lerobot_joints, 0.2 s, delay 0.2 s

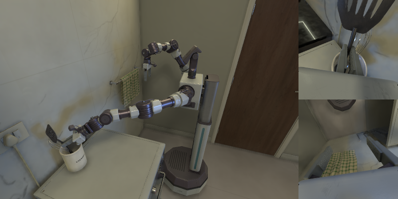R joints 148 0 -114 81 -80 61 163, 446 3 1237, 0 0 -100, 0 100 0, 104. L joints 99 58 -115 35 -23 -8 -64, 684 793 1074, 68 60 -42, 68 -73 5, 8. Torso joints 700. Camera 15 1168 1683, 30 -83 -48, -94 -33 -1
{"right_j1.pos": 148.0, "right_j2.pos": -0.4, "right_j3.pos": -114.0, "right_j4.pos": 80.6, "right_j5.pos": -80.4, "right_j6.pos": 60.6, "right_j7.pos": 163.2, "right_grip.pos": 100, "left_j1.pos": 99.4, "left_j2.pos": 58.1, "left_j3.pos": -115.1, "left_j4.pos": 34.6, "left_j5.pos": -23.3, "left_j6.pos": -8.1, "left_j7.pos": -63.7, "left_grip.pos": 8, "t1.pos": 699.5}

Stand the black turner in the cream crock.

{"right_j1.pos": 148.0, "right_j2.pos": -0.4, "right_j3.pos": -113.9, "right_j4.pos": 80.7, "right_j5.pos": -80.4, "right_j6.pos": 60.6, "right_j7.pos": 163.3, "right_grip.pos": 100, "left_j1.pos": 94.4, "left_j2.pos": 57.0, "left_j3.pos": -114.3, "left_j4.pos": 32.1, "left_j5.pos": -20.7, "left_j6.pos": -6.9, "left_j7.pos": -62.3, "left_grip.pos": 0, "t1.pos": 699.6}
